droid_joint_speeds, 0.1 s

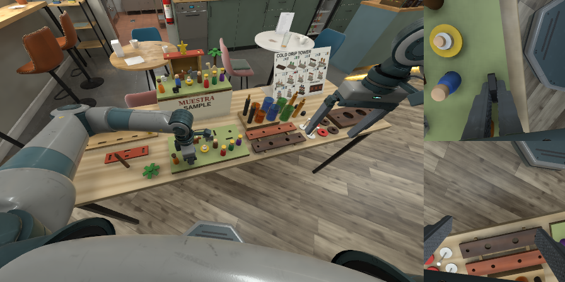R joints 91 65 -74 122 100 -104 59, 479 -353 280, 0 0 -100, 0 100 0, 128. L joints 69 38 -88 128 -110 91 20, 445 142 46, 1 0 -100, -93 -37 0, 10. Torso joints 661. Base. Camera 129 7 638, 60 7 -80, 11 -99 0

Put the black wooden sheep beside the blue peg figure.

[0.00, 0.00, 0.00, 0.00, 0.00, 0.00, 0.00, 0.00, -0.03, 0.02, -0.02, -0.01, -0.04, -0.03, -0.03, 1.00, 0.000, 0.000, 0.000, 0.00]
